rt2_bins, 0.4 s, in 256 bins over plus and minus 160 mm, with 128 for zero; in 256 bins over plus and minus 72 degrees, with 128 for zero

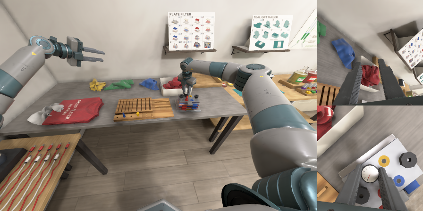R 750 -470 121, 11 -23 -97, -90 -43 0, 34. L 906 92 416, 57 -74 -35, -3 -45 89, 34. Base. Head -18 41. Camera 137 -27 616, 72 -24 -66, -31 -95 0

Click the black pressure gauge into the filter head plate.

0 127 128 120 128 128 128 204 127 129 128 128 128 128 187 128 128 128 128 128
